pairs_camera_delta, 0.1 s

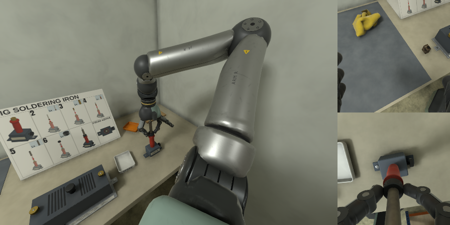R -82 91 573, -1 85 53, 85 -27 45, 24, tips 0 -22 145, 23 102 129, 0 19 147, -23 102 129. L -575 269 21, -14 19 97, 99 -5 15, 126, tips 0 76 145, 23 -74 147, 0 -74 147, -23 -74 147. Base. Head -67 31. Camera 510, 0 -86 -52

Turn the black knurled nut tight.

R: position x=+0 y=+0 z=+0 grip=-17 thumb thumb_x=+0 thumb_y=+14 thumb_z=-5 index index_x=+0 index_y=-3 index_z=+2 middle middle_x=+0 middle_y=-21 middle_z=-9 ring ring_x=+0 ring_y=-4 ring_z=+4 | L: position x=+0 y=+0 z=+0 | base forward=+0 left=+0 turn_left=+0.0
